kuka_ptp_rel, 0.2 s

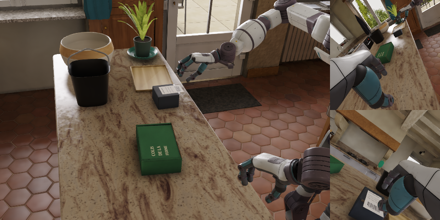R joints 106 101 -123 121 -27 -24 109, 571 -540 147, 64 -1 -77, 77 -1 64, 34, tips 22 31 153, 30 85 155, 6 85 155. L joints 90 68 -85 101 119 -53 -46, 639 286 199, 6 -15 -99, -36 92 -16, 60, tips 21 -18 153, 30 -98 155, 6 -98 154. Torso joints 568. Base. Camera 1143 887 938, -26 -80 -55, -96 29 3

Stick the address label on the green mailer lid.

R: PTP_REL {A1 0.18, A2 -0.36, A3 -2.21, A4 -0.67, A5 -5.13, A6 -0.35, A7 4.74}
L: PTP_REL {A1 0.08, A2 0.16, A3 0.06, A4 0.19, A5 0.00, A6 0.01, A7 0.03}
L: GRIP(60.1)
